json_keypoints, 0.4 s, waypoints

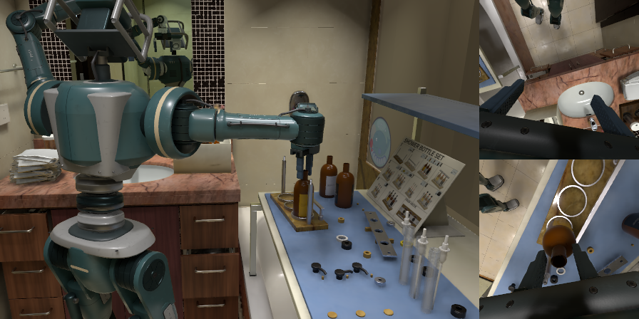R 477 -425 1039, -1 -1 -100, 96 -27 -1, 43. L 347 231 1414, 0 0 -100, 0 100 0, 110. Base. Camera -778 -781 1462, 87 41 -28, 43 -90 0
{"right": {"points": [478.5, -423.9, 1158.7, 447.0, -416.3, 1039.0, 507.3, -433.3, 1038.4]}, "left": {"points": [346.5, 231.0, 1534.1, 346.5, 296.0, 1414.1, 346.7, 166.0, 1414.1]}, "base": [0.0, 0.0, 0.000]}

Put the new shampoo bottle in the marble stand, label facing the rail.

{"right": {"points": [482.5, -430.8, 1190.6, 451.2, -423.3, 1070.8, 511.5, -440.1, 1070.4]}, "left": {"points": [346.3, 230.8, 1534.2, 346.3, 295.8, 1414.2, 346.5, 165.8, 1414.2]}}
